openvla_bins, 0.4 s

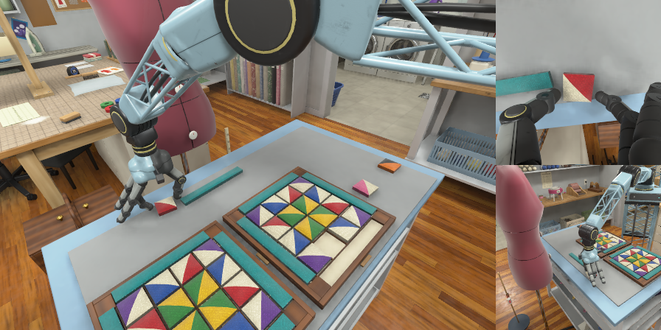R -264 105 779, 5 81 58, -86 33 -38, 63, tips 0 -45 176, 30 123 159, 0 42 178, -30 122 159. Base. Camera 563, -5 -81 -58

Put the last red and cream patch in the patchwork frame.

128 132 130 128 128 128 108 128 128 128 128 128 128 128 128 128 128 128 128 128 128 128
